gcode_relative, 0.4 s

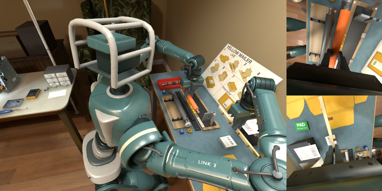R 445 -238 157, 1 -1 -100, -98 21 -1, 7. L 417 50 108, -1 0 -100, 98 -20 -1, 23. Base. Camera -46 -460 679, 26 71 -66, 93 -37 -3

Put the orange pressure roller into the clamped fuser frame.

T1 G91 G1 X0.0 Y0.0 Z0.0 A0.0 B0.0 C0.0 S0.4
T2 G91 G1 X61.2 Y-12.5 Z-6.3 A0.0 B-0.3 C-0.1 S15.2
